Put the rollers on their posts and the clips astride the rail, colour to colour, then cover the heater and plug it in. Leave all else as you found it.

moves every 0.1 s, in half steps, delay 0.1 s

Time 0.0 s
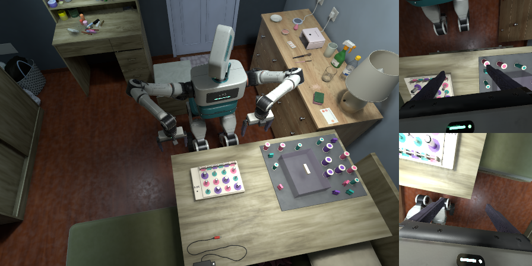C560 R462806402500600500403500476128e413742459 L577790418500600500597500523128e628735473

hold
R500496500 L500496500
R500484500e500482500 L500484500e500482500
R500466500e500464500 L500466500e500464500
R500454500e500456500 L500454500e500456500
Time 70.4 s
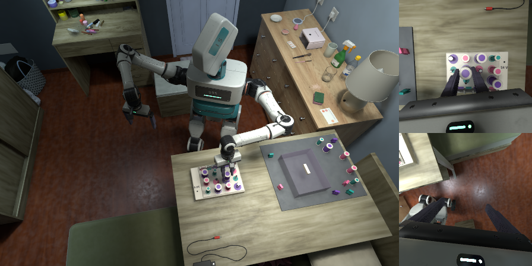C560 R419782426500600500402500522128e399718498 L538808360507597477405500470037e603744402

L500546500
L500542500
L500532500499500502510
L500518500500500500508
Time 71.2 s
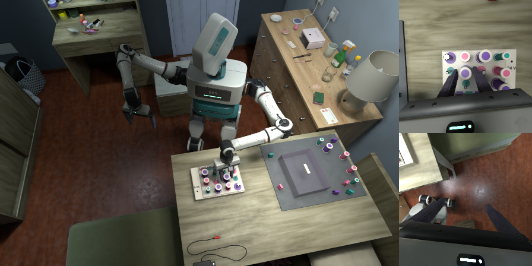C560 R419783426500600500402500522128e399718498 L538820360507597476405500470045e604750401

hold
hold
L500480500
L504460502
L526452506e527474513
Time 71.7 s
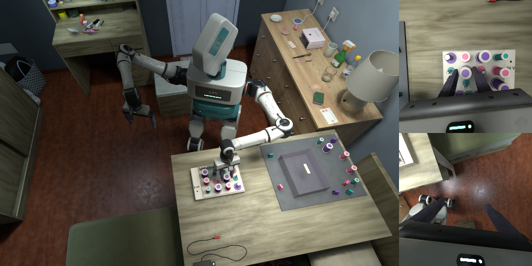C560 R419783426500600500402500522128e399718498 L538817360507597476405500470045e604749401

L554454513500500500505e549476522
L578466518e571486532
L595480524
L603490526
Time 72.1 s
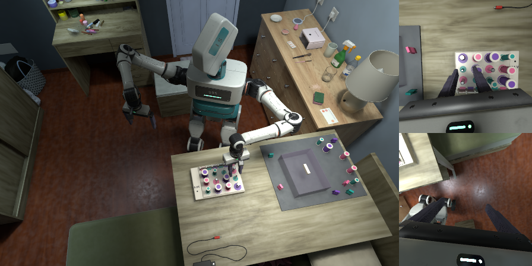C560 R419783426500600500402500522128e399718498 L551808363507597476405499470045e614745406

L605494527
L604500528
L602500528
L601500529
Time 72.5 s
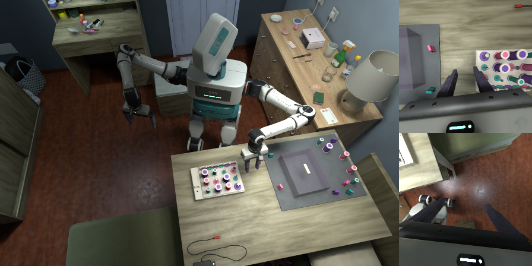C560 R419782426500600500402500522128e399718498 L575807369507597476405499470050e634748419

L603500530
L603500530
L602500532
L602500532
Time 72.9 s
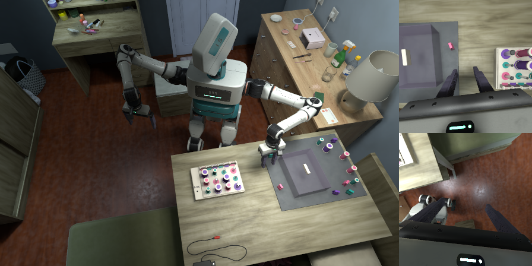C560 R419782426500600500402500522128e399718498 L598807376507597476405499470050e649754436

L600500531
L602500532
L601500534503500499500
L601500534
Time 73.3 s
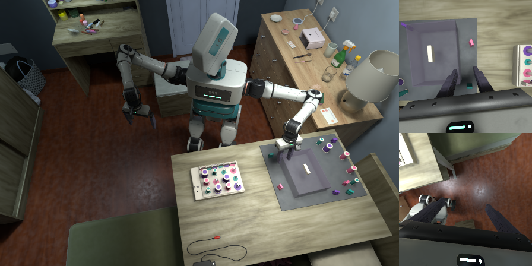C560 R419783426500600500402500522128e399718498 L621807383507597476405499470050e658760456

L601502536e506530570
L601500536e502534561
L599500535
L600502537
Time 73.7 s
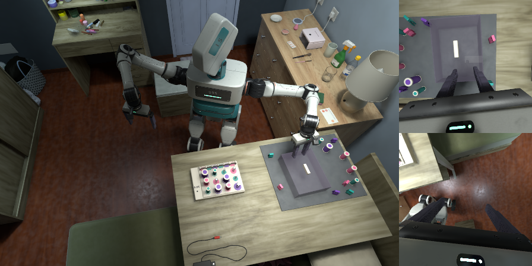C560 R419782426500600500402500522128e399718498 L643807391507597476405499470050e660767472

L601502538
L600500537e494520539
L599502539e494518530
L599508539e495508529
